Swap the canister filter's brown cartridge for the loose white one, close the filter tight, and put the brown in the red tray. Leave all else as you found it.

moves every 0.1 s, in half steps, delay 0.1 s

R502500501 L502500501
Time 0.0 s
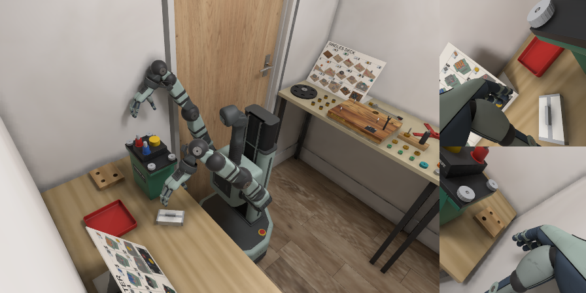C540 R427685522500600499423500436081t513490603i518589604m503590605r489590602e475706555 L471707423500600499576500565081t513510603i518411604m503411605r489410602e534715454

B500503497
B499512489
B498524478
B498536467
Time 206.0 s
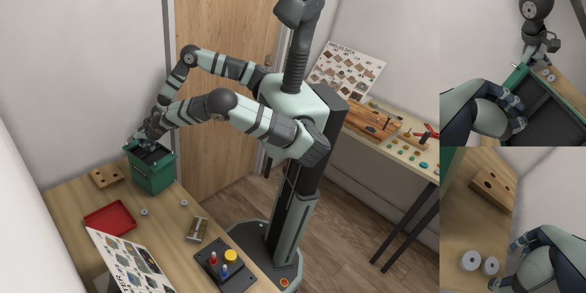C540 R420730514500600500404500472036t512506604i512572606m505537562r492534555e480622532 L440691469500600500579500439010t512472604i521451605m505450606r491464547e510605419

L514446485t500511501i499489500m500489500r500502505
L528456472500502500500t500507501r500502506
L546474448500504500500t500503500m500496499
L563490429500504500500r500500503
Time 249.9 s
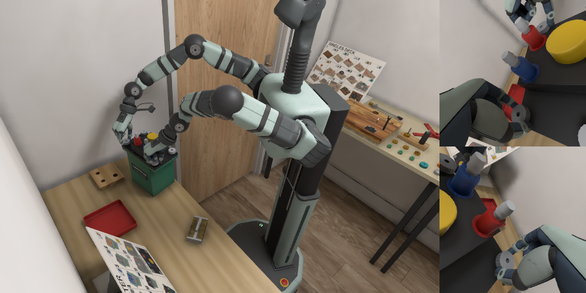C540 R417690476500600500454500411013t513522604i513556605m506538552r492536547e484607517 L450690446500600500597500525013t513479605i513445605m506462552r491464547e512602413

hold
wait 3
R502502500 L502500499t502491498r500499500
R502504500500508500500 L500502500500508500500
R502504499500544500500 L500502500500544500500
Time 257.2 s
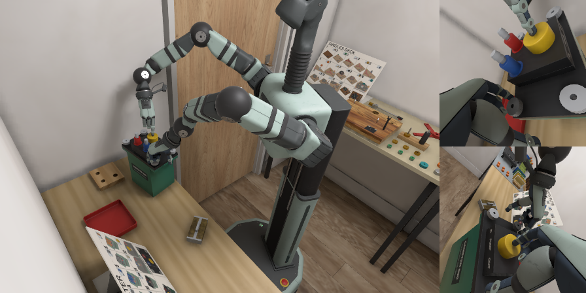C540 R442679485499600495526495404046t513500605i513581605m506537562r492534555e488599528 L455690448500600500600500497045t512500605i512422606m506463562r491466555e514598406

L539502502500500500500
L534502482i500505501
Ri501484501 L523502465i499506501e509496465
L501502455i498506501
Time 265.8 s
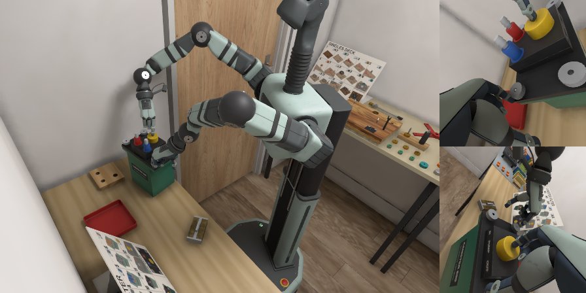C540 R442678483499600495526496404044t513500605i512576605m506537562r492534555e488599527 L457691442500600500600500497043t512500605i511425606m506463562r491466555e515599401

L485500517i501498500
Ri501486502
Li501501500
hold
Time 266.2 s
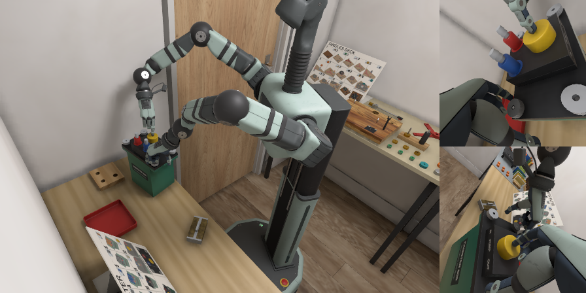C540 R442679484499600495526495404046t513500605i513579605m506537562r492534555e488599527 L453691447500600500600500497046t512500605i512420606m506463562r491466555e513601405

hold
hold
L501502502
L507502506
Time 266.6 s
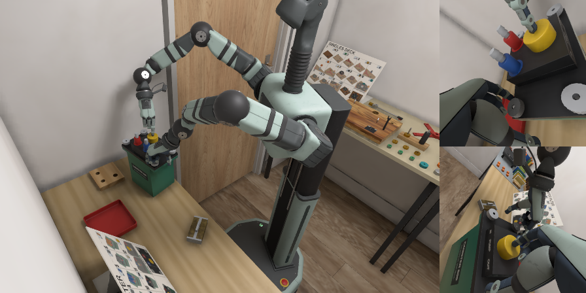C540 R442679484499600495526495404045t513500605i512579605m506537562r492534555e488599527 L454692447500600500600500497045t512500605i512421605m506463562r491466555e513601405

L509500506
L507500506
L507500506
L509502506
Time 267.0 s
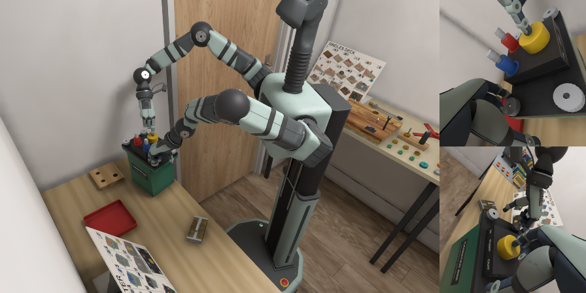C540 R442679484499600495526495404045t513500605i512579605m506537562r492534555e488599527 L455691448500600500600500497045t512500605i512421605m506463562r491466555e513600406

L509502504
L509502504
Ri502484501 L509502506i501504501
L511502507
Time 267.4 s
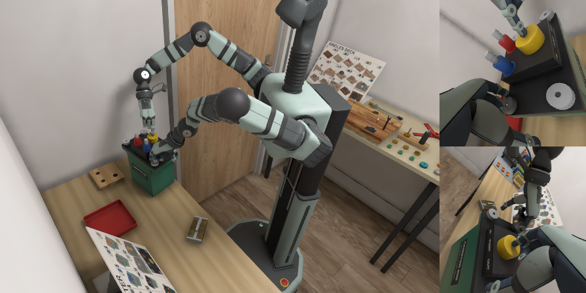C540 R442679484499600495526495404045t513500605i513579605m506537562r492534555e488599527 L457691449499600500600501497047t512500605i512417604m506463562r491466555e514599406

Ri502484501 L512500503i501507501
L512500501
L512502501i499508501
L512502501i499508501
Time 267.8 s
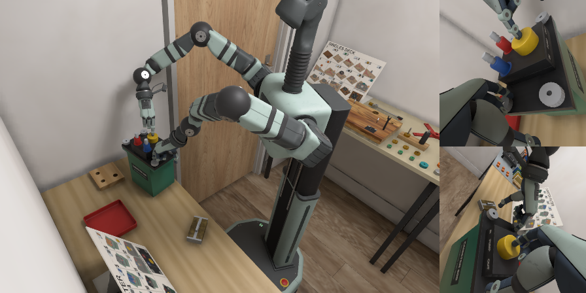C540 R442679484499600495526495404045t513500605i513579605m506537562r492534555e488599527 L460691450500600500600500497046t512500605i514419605m506463562r491466555e514599407

L509502496
L506500491i499505501
Ri502483501 L505500489i499500500
L505502489i499498500
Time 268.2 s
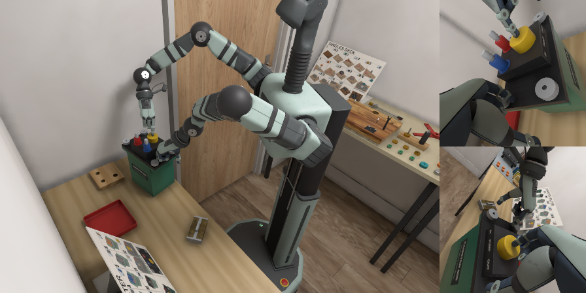C540 R442679484499600495526495403045t513500605i513579605m506537562r492534555e488599527 L462691450500600500600500497042t512500605i513427606m506463562r491466555e515598406

L505502489i499497500
L501502488i498496499
L496500484i498496499
L494500484
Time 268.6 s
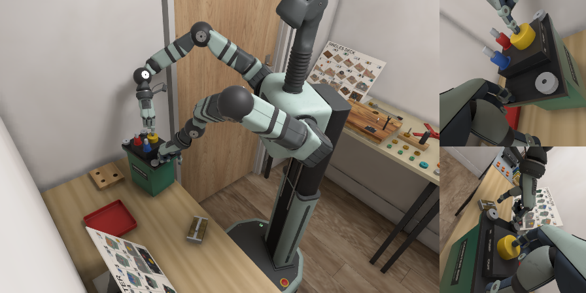C540 R442679484499600495526495403045t513500605i512579605m506537562r492534555e488599527 L463691448500600500600500497043t512500605i514426606m506463562r491466555e515597405

L494502484i497493499
Ri503483500 L492502483
L490502483i497491498
L487502484i497490498
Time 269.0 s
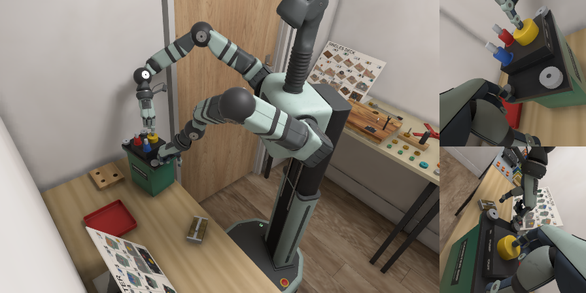C540 R442679484499600495526495403045t513500605i512579605m506537562r492534555e488599527 L463691446500600500600500496042t512500605i513427606m506463562r491466555e516597403

Ri503483501 L485502486i497489498
L482500489i498487497
L481500493i499488497
Ri503485501 L481500495i500487497
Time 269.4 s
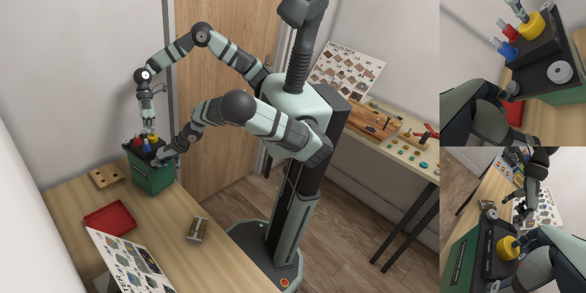C540 R442679484499600495526496403044t513500605i513577605m506537562r492534555e488599527 L462692443500600500600500497043t512500605i511425606m506463562r491466555e516598401

Ri503486501 L482500498i501488498
L488502499i502496499
Ri502486502 L489502501i502504501
L488500505i501508502
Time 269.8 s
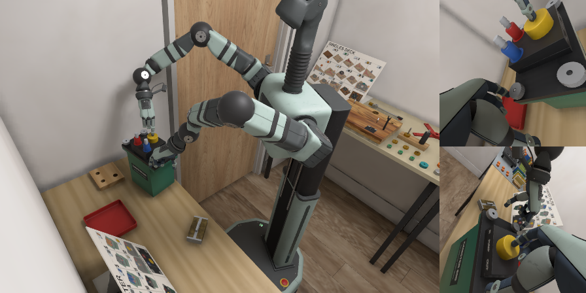C540 R442679484499600495526495403045t513500605i514578605m506537562r492534555e488599527 L458692442500600500600500497049t512500605i512413603m506463562r491466555e516598401

L488500505
L490500506i500505501
Ri501485501 L494500507
L496500509
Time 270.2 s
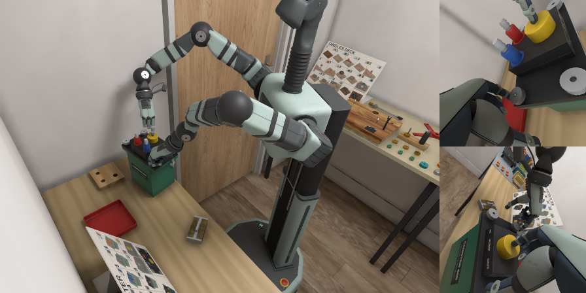C540 R442679484499600495526495403045t513500605i513579606m506537562r492534555e488599527 L456692443500600500600500497045t512500605i512421605m506463562r491466555e515599402

Ri501485500 L497502514
L496502516i502501501
L498500516
L502500515i503502501
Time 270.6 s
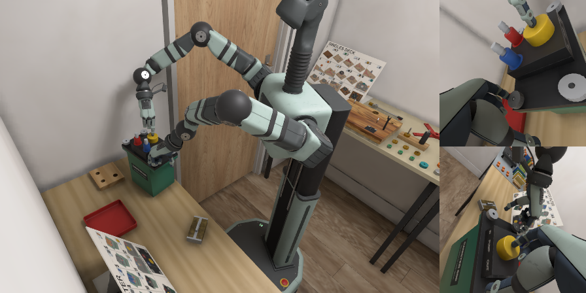C540 R442679484499600495526495404044t512500605i513577605m506537562r492534555e488599527 L456691445499600500600501498046t512500605i511419605m506463562r491466555e514599404

Ri502487501 L505502514
L505502512i502505501
Ri502487501 L507502512
L509502515i502507501
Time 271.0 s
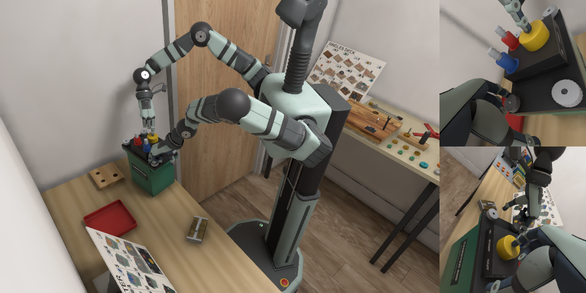C540 R442679484499600495526495404045t512500605i513578605m506537562r492534555e488599527 L456691447499600500600501498047t512500605i512417605m506463562r491466555e514599406

Ri501487501 L511500515i502509501
L512500509i501509501
L511502505i500508501
L512502501i499508501
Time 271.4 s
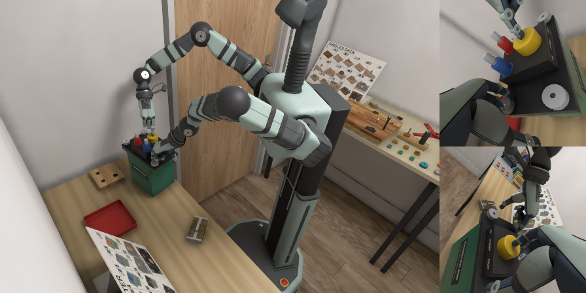C540 R442679484499600495526495404045t512500605i513579605m506537562r492534555e489599527 L458691450500600500600500497045t512500605i514422605m506463562r491466555e514599407

L511500499
L509502498i499502500
L507502498i499500500e500504492
L505500495i499498500
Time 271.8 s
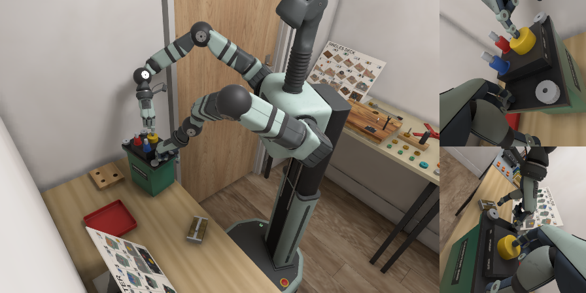C540 R442679484499600495526495403045t512500605i512579605m506537562r492534555e488599527 L461691450500600500600500497042t512500605i514427606m506463562r491466555e514598407

Ri502485502 L506502491i499495500
L507500489
L505500489i499496499
L501502488i498496499
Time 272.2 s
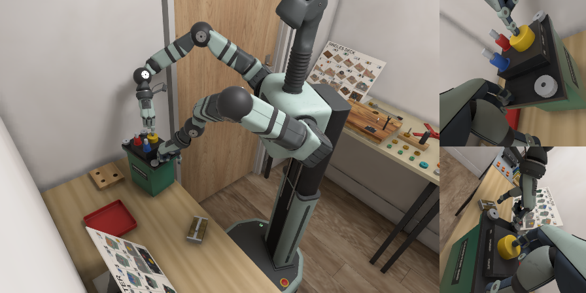C540 R442679485499600495526495403046t513500605i512580606m506537562r492534555e489599527 L463691449500600500600500497044t512500605i514423606m506463562r491466555e515598405

L498502485
Ri502484501 L495502480
Ri503483501 L493502478i497497499
L492502475
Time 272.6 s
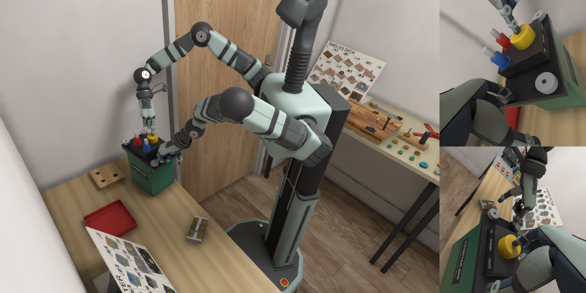C540 R442679485499600495526495403046t513500605i512581605m506537562r492534555e488599527 L463691448500600500600500496044t512500605i516423606m506463562r491466555e515598403

R499500496500500500500i503482501 L499502498500498500500i494496498
L498502500
Li493495498
Ri500495499 Li494493498
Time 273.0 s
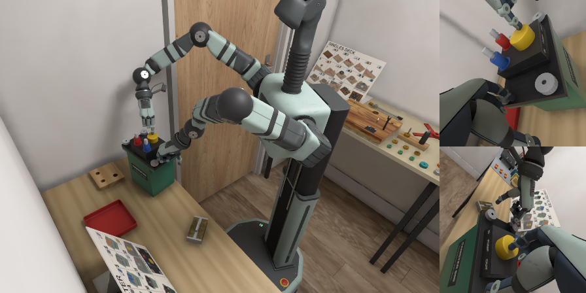C540 R441678484500600492526493404040t513500605i515569607m506537562r492534555e488600529 L463692448500600501600500495043t512500605i514425605m506463562r491466555e516598403

Ri500497499
Ri500499499 Li494493498
Ri499501500 L498496491498496501500
Ri499503500 L496482491i495493498
